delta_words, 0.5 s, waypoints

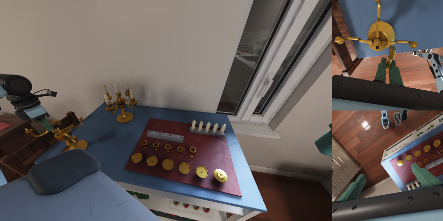R 251 112 54, 0 100 0, -86 0 50, 110. L -535 363 362, 0 100 -1, 85 0 -52, 9. Base. Head 30 36. Camera 591, 0 59 80, 100 0 0

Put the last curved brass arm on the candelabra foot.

R right 0 L left 39 down 31 near 8 ccw 10 close 9
